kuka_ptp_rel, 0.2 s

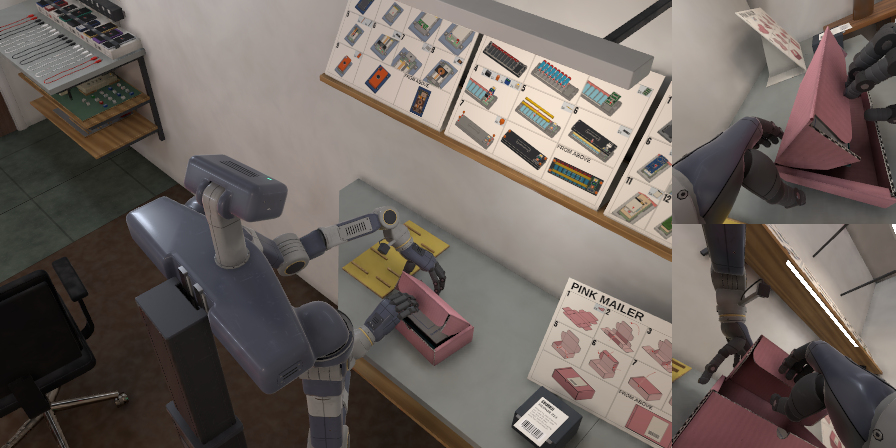R joints -46 -2 -1 74 -118 -59 121, 495 -19 113, 91 -6 -40, 40 -3 91, 32, tips 15 25 124, 21 73 126, 4 70 125, -12 71 122, -28 72 109. L joints 5 49 -23 38 59 -68 -55, 609 38 59, -15 -18 -97, -53 85 -8, 82, tips 15 2 124, 21 -94 126, 4 -95 125, -13 -96 121, -28 -97 106. Torso joints 696. Base. Camera -353 -882 1545, 43 59 -68, 78 -62 -5

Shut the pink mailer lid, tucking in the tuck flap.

R: PTP_REL {A1 0.17, A2 -0.78, A3 -0.21, A4 3.19, A5 4.32, A6 2.34, A7 -3.95}
R: GRIP(30.7)
R: SET_index({index_x 0.1, index_y -1.1, index_z 0.1})
L: PTP_REL {A1 1.05, A2 -1.07, A3 -0.29, A4 4.58, A5 -1.17, A6 -1.65, A7 3.26}
L: GRIP(80.8)
